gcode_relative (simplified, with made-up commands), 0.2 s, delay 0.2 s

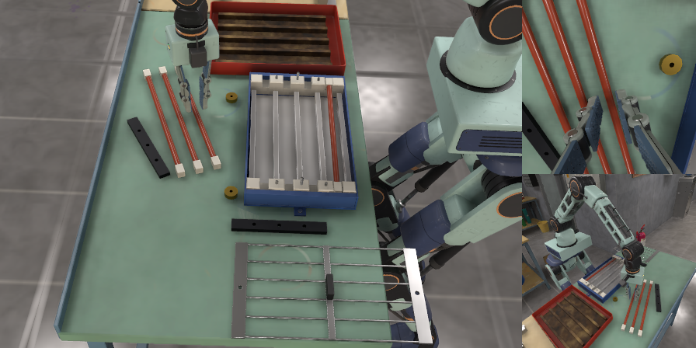R 603 -17 40, 0 0 -100, -94 -35 0, 22. Base. Camera 476 982 941, -2 -66 -75, -100 -2 4

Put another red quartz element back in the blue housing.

G91 G1 X0.1 Y0.0 Z-3.4
